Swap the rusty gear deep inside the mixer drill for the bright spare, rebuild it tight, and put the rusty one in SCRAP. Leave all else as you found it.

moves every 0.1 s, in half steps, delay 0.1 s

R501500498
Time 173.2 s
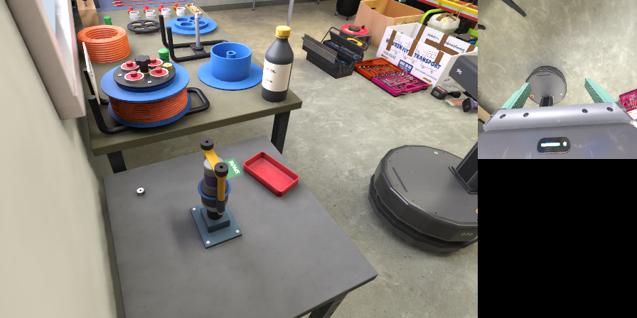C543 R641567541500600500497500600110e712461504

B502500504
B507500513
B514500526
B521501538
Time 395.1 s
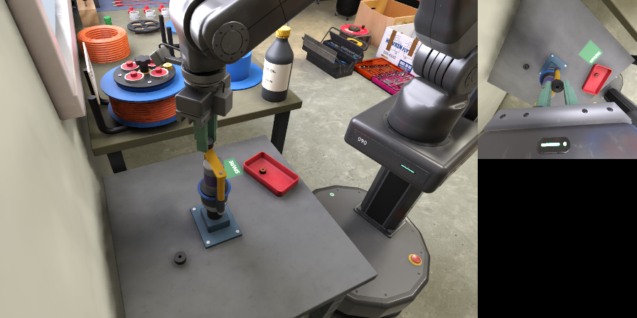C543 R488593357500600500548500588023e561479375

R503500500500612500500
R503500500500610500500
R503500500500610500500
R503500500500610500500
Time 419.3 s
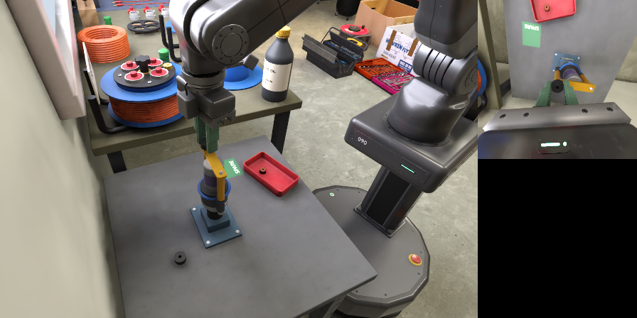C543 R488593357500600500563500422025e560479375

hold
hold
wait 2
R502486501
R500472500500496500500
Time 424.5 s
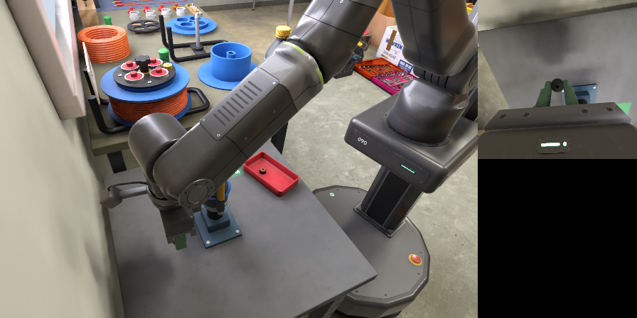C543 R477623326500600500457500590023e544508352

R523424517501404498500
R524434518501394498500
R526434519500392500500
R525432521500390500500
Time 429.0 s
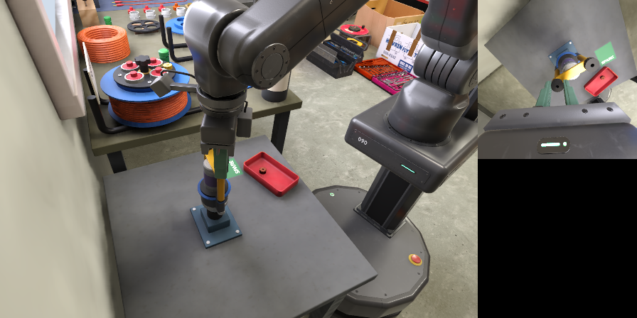C543 R496592340500600500516500599023e565479368

R502500501500610500500
R500500503500610500500
R500500503500610500500
R500500503502610501500
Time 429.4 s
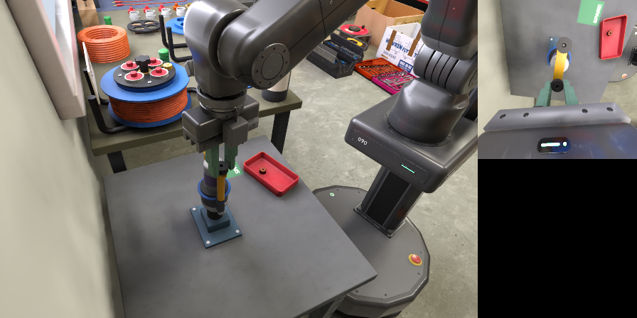C543 R496592340500600500584500554023e565479368

R502500501500612500500
R503500502500612500500
R503500502500610500500
R503500502500602500500
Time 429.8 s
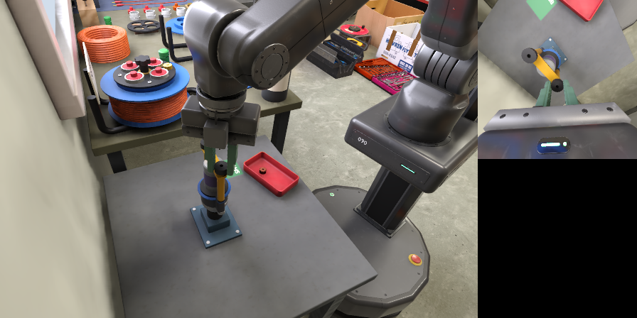C543 R496592340500600500596500473023e565479368

R503500502500564500500
R503500502500524500500
hold
hold
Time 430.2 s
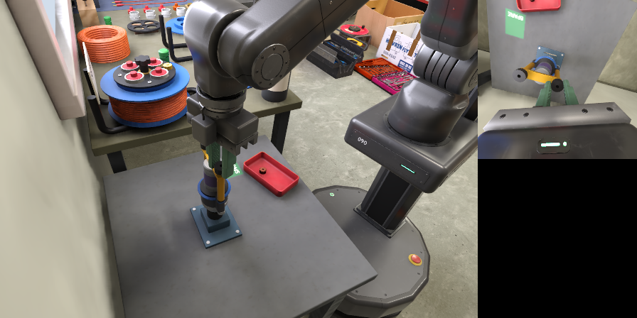C543 R495592340500600500572500430023e565478368

R503500502500498500513
hold
hold
hold
hold
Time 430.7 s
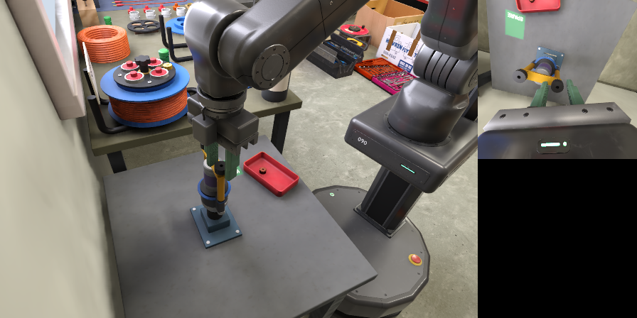C543 R496593341500600500572500430036e565479368

hold
R502498501500492500500
R502498501500454500500
R502498501500412500500
R503498500500392500500
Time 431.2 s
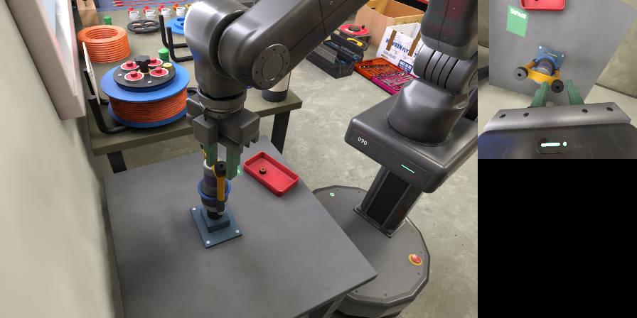C543 R496593341500600500581500442036e565479368

R503498500500390500500
R502498501500390500500
R502498501500390500500
R502498501500390500500
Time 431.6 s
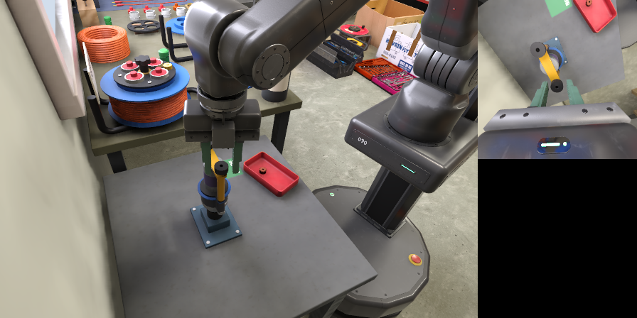C543 R496592341500600500598500520036e565478368

R502498501500388500500
R502498501500388500500
R502500501500390500500
R500500500500390500500
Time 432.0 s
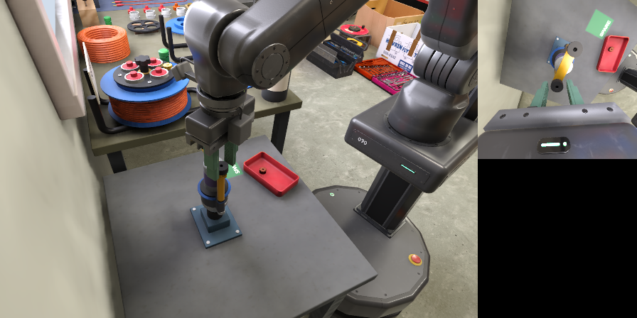C543 R496592341500600500551500586036e565478368

R502498501500390500500
R502498501500390500500
R502498501500390500500
R503500500500388500500
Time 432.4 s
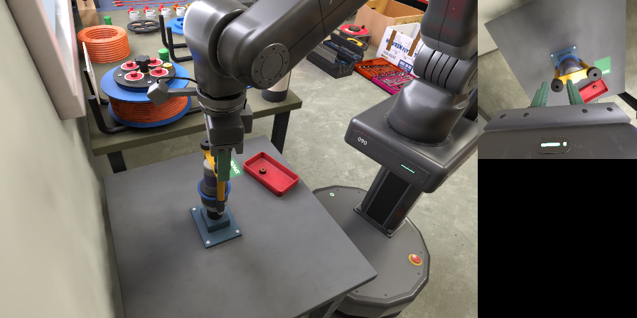C543 R496592341500600500470500596036e565479368

R503498500500388500500
R502498501499390502500
R502498501499390502500
R502498501500390500500
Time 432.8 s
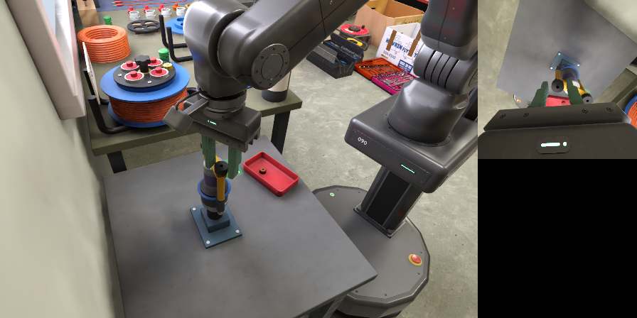C543 R496592341500600500409500542036e565478368

R502498501502390501500
R502500501502388501500
R503500500500388500500
R500498500500390500500
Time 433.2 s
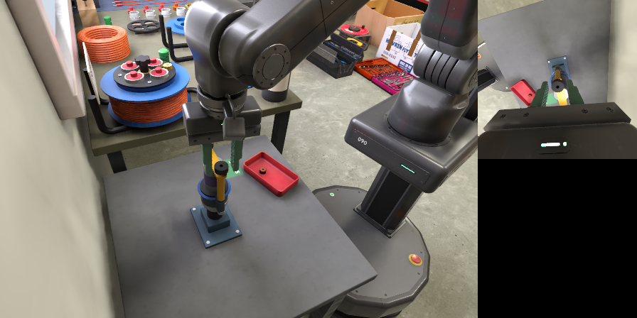C543 R496592341500600500408500460036e565478368

R502498501500390500500
R502498501500390500500
R502498501500398500500
R502498501500436500500
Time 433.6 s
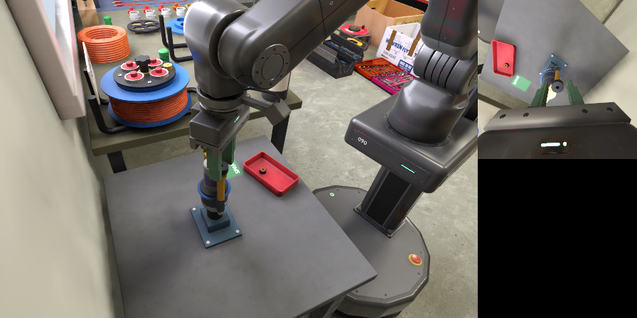C543 R496592341500600500468500405036e565479368

R502500501500476500500
hold
hold
R502498501499502502464
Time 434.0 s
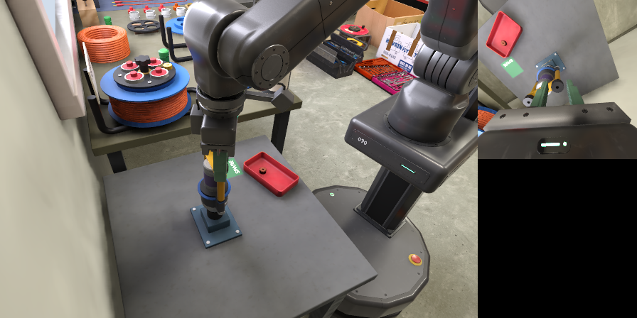C543 R496593341500600500496500400036e565479368

hold
R502498501500500500500
hold
hold
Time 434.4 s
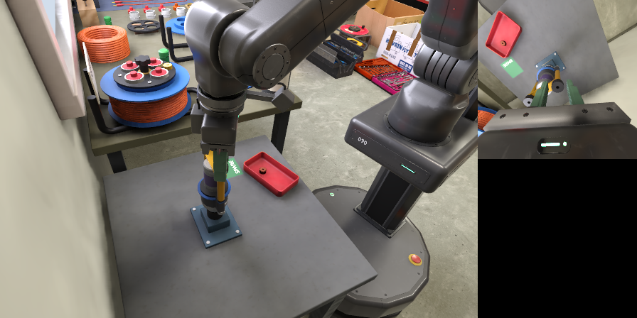C543 R496592341500600500496500400036e565478368

hold
R502498501500508500500
R502498501500546500500
R502498501500588500500
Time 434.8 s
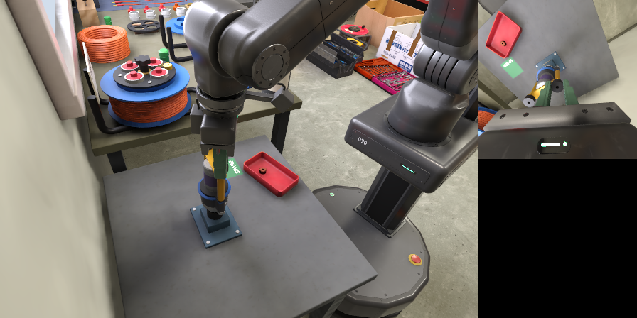C543 R496592341500600500494500400023e565479368

R502498501500606500500
R502498501500610500500
R502498501500612500500
R502498501500612500500
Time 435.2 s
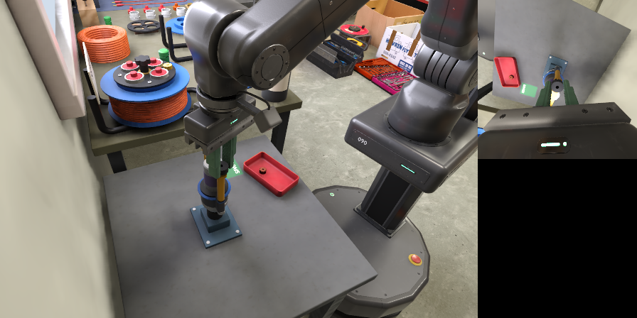C543 R496592341500600500428500430023e565479368

R502498501500610500500
R502498501500610500500
R502498501500610500500
R502498501500610500500
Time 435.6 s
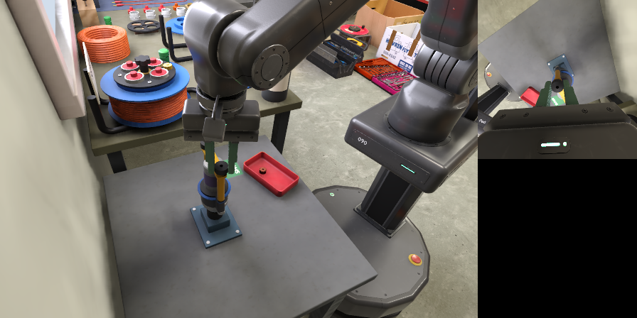C543 R496592341500600500400500507023e565479368

R502498501500612500500
R502498501500612500500
R502498501500610500500
R502498501500610500500
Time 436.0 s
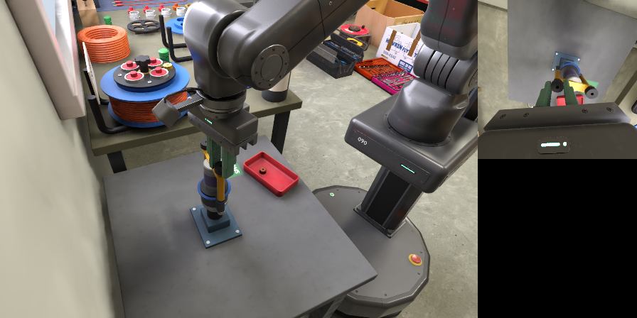C543 R496593341500600500438500579023e565479368

R502498501500610500500
R502498501500610500500
R502498501500612500500
R502498501500612500500
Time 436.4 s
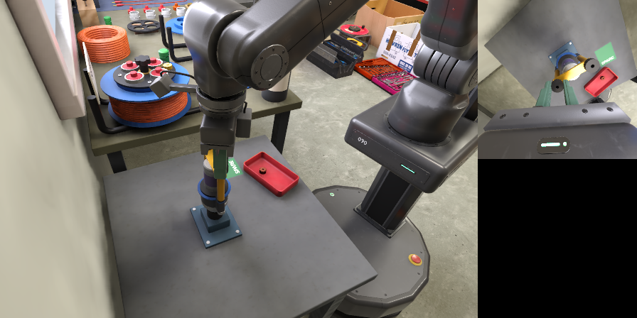C543 R496593341500600500516500599023e565479368

R502498501500610500500
R502498501500610500500
R502498501500610500500
R502498501500610500500
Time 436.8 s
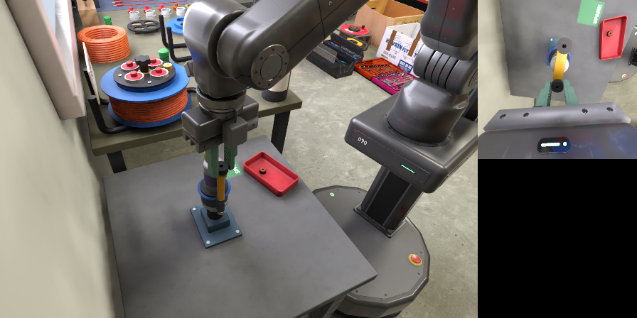C543 R496593341500600500584500554023e565479368

R502498501500612500500
R502498501500612500500
R502498501500610500500
R502498501500602500500
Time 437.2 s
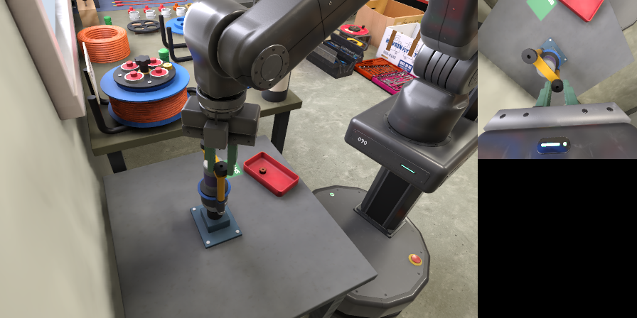C543 R496593341500600500596500473023e565479368

R502498501500564500500
R502498501500524500500
hold
hold
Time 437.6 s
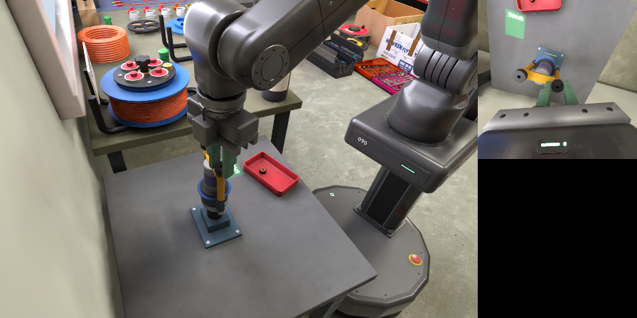C543 R496593341500600500572500430023e565479368

R502498501500500500513
hold
hold
hold
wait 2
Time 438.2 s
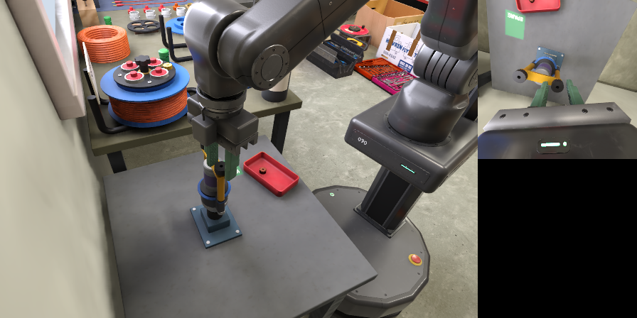C543 R496593341500600500572500430036e565479368

R503498500500492500500
R503498500500452500500
R502498501500412500500
R502500501500394500500
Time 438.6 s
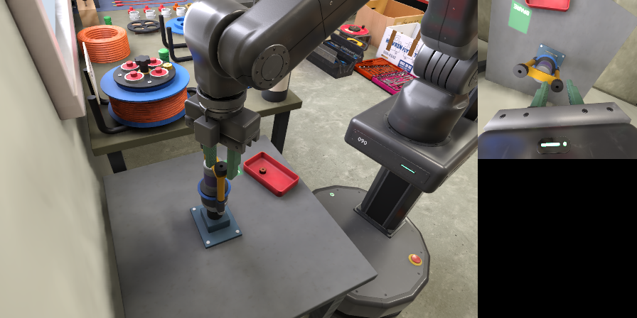C543 R496592340500600500587500450036e565479368

R502500501500390500500
R502498501500388500500
R502498501500388500500
R502498501500390500500
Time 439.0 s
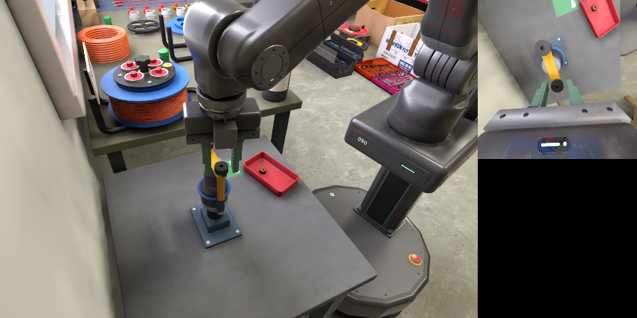C543 R496593341500600500595500530036e565479368

R502498501500390500500
R502498501500390500500
R502500501500390500500
R503500500500390500500
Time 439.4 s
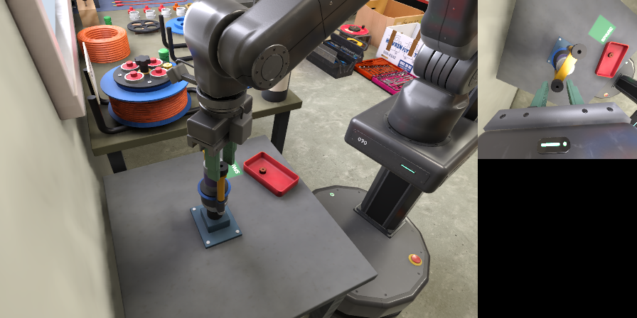C543 R496593341500600500542500591036e565479368

R503498500500388500500
R502498501500388500500
R502498501500390500500
R502498501500390500500
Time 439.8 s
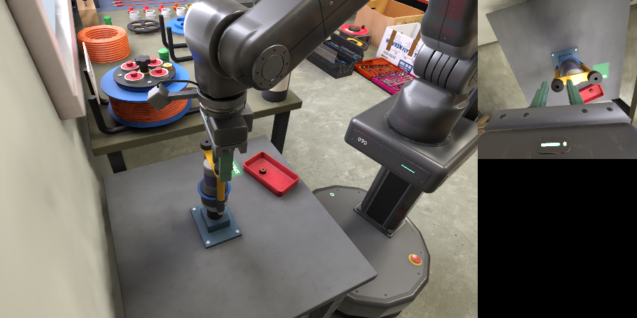C543 R496593341500600500460500592036e565479368

R502498501500390500500
R502498501500390500500
R502500501500388500500
R502500501500388500500
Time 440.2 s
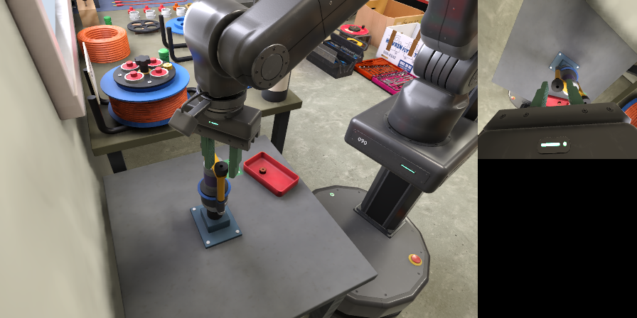C543 R496592341500600500405500532036e565479368

R502498501500390500500
R502498501499390502500
R502498501499390502500
R502498501500390500500
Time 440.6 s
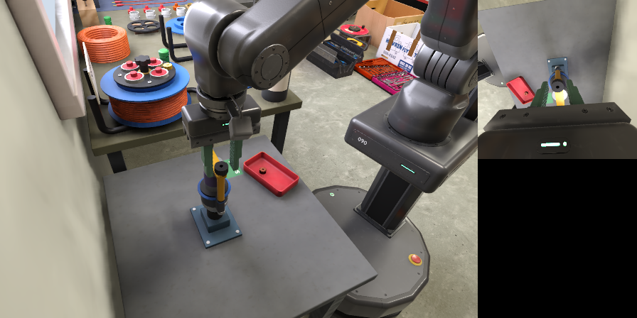C543 R496593341500600500413500451036e565479368

R501498498502390501500
R503500500500388500500
R502498501500396500500
R500498503500436500500
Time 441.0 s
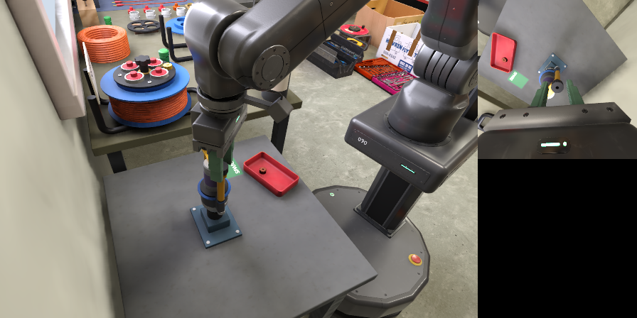C543 R496593341500600500477500403036e565479368

hold
hold
R503498500499500502500
hold
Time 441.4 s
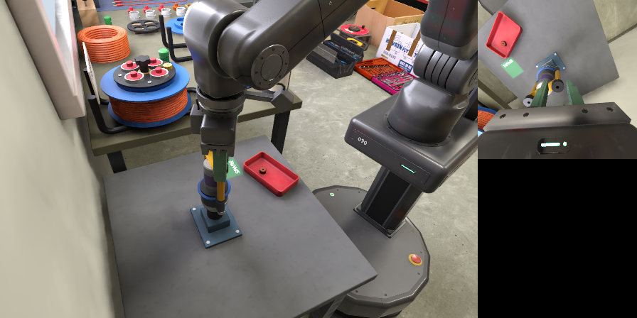C543 R496593341500600500496500400036e565479368

R502498501500500500500
hold
hold
R502500501500500500464
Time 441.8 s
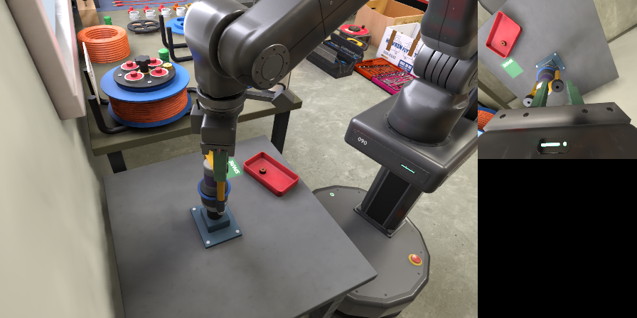C543 R496593341500600500496500400036e565479368

hold
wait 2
R502498501
hold
R502498501500508500500
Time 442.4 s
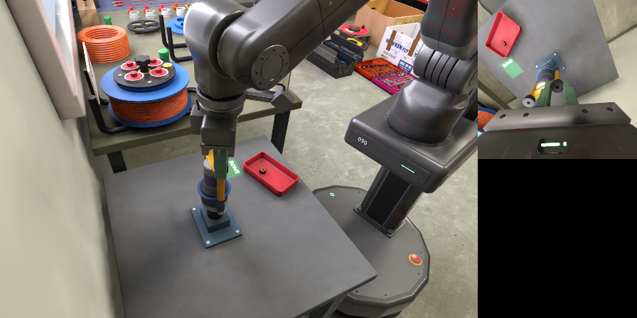C543 R496593341500600500496500400023e565479368

R502498501500546500500
R502498501500588500500
R502498501500606500500
R502498501500610500500
